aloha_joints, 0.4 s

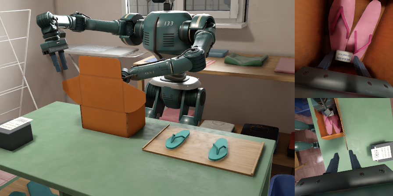R joints 102 29 -96 53 -66 92 -70, 599 -202 263, -3 28 -96, 100 9 0, 32. L joints 77 18 -93 74 80 -80 -28, 518 66 29, 0 0 -100, -100 -8 0, 62. Torso joints 430. Base. Camera 1489 821 565, -79 -52 -33, -54 84 -3
[1.337, 0.310, -1.623, 1.291, 1.388, -1.388, -0.484, 0.56, 1.788, 0.505, -1.668, 0.923, -1.158, 1.600, -1.218, 0.29, 0.430, 0.000, 0.000, 0.000]

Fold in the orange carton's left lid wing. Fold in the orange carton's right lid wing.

[1.366, 0.322, -1.603, 1.323, 1.405, -1.424, -0.472, 0.56, 1.788, 0.506, -1.668, 0.925, -1.158, 1.599, -1.217, 0.29, 0.430, 0.000, 0.000, 0.000]
